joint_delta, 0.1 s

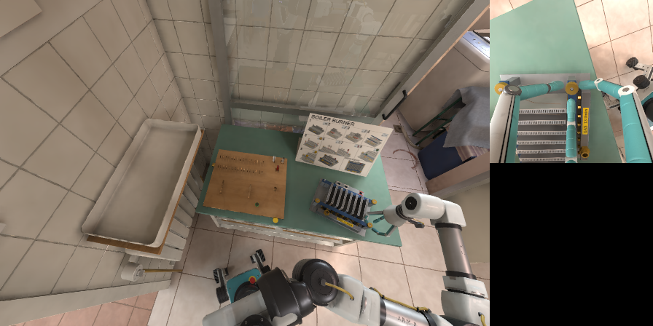R joints 101 137 -89 103 -92 93 46, 112 -667 81, 0 0 -100, -16 99 0, 30, tips 0 -22 200, 19 10 199, -19 11 200. Torso joints 245. Base. Camera 153 -36 992, 47 -18 -86, -36 -93 -1

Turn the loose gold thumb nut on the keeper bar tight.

R501500504502501505371488t500509500i493497501m508496500 B500500500
